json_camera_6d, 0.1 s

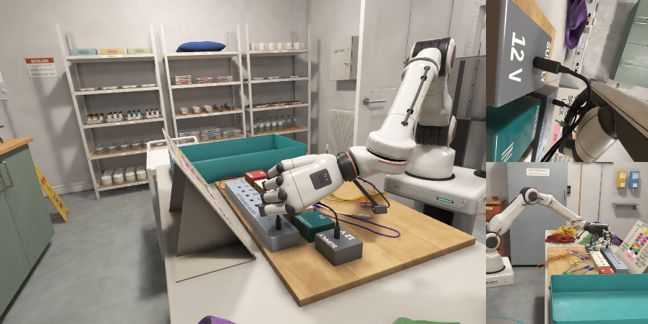R 58 102 650, -59 28 76, -73 22 -65, 0, tips 22 53 154, 27 79 156, 9 65 87, -14 62 78, -32 60 71. Base. Camera 388, -6 -96 -29
{"arm": {"position": [0.058, 0.102, 0.650], "rotation": [0.352, 0.933, -0.075, -0.729, 0.223, -0.647], "gripper": 0.000, "thumb": [0.022, 0.053, 0.154], "index": [0.027, 0.079, 0.156], "middle": [0.009, 0.065, 0.087], "ring": [-0.014, 0.062, 0.078], "little": [-0.032, 0.060, 0.071]}, "base": [0.000, 0.000, 0.000]}

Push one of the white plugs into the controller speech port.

{"arm": {"position": [0.058, 0.102, 0.650], "rotation": [0.353, 0.933, -0.077, -0.729, 0.223, -0.647], "gripper": 0.000, "thumb": [0.025, 0.063, 0.150], "index": [0.029, 0.068, 0.149], "middle": [0.009, 0.064, 0.088], "ring": [-0.015, 0.062, 0.078], "little": [-0.031, 0.060, 0.071]}, "base": [0.000, 0.000, 0.000]}
